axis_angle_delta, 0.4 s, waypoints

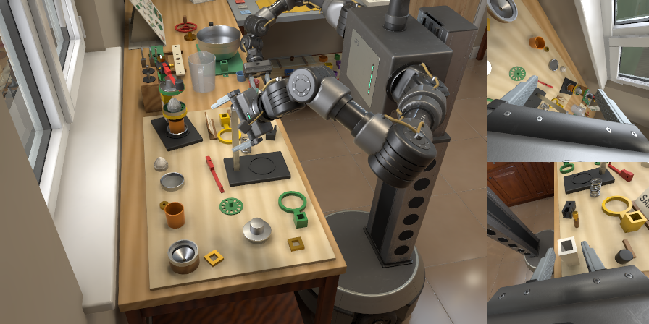R 369 -371 94, -6 81 -58, 100 7 0, 50. L 590 251 373, 59 -49 -64, 33 -58 75, 110. Base. Camera 701 1213 1046, -12 -76 -63, -99 17 -2

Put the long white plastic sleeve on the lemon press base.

right position: -0.1 1.8 -3.6; rotation: -0.83 -0.55 -0.01 0.4
left position: 0.0 0.0 0.0; rotation: -0.86 -0.14 0.49 0.5
base: 0.0 0.0 -0.1
